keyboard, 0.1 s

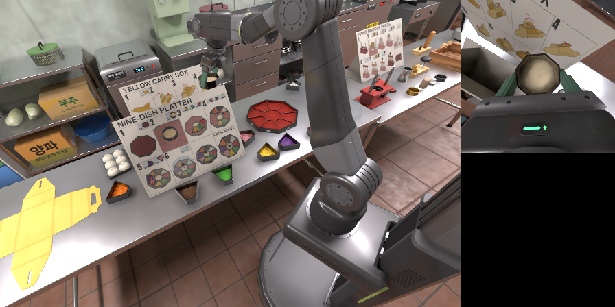R -119 417 833, -31 94 14, 42 1 91, 83. Base. Camera 670, -5 72 69, 100 7 0

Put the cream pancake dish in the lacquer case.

> x10 B -6 -16 0.0
